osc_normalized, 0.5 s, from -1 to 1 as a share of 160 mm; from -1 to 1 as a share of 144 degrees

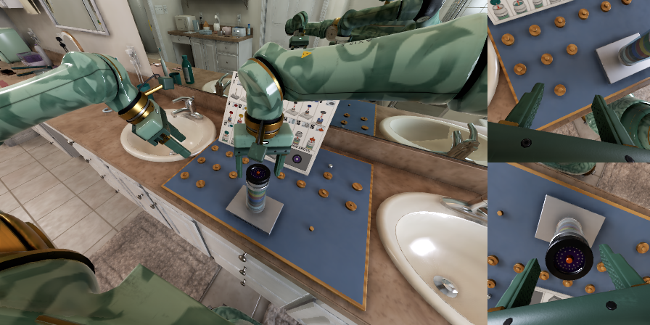R 414 112 196, 0 0 -100, -45 89 0, 78. L 408 333 207, 35 -32 -88, -66 -75 1, 64. Base. Camera 157 34 493, 64 29 -71, 42 -91 0

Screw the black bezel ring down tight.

[0.009, 0.001, 0.002, 0.002, 0.001, -0.071, 0.19, 0.000, 0.000, 0.000, 0.000, 0.000, 0.000, -0.16, 0.000, 0.000, 0.000]
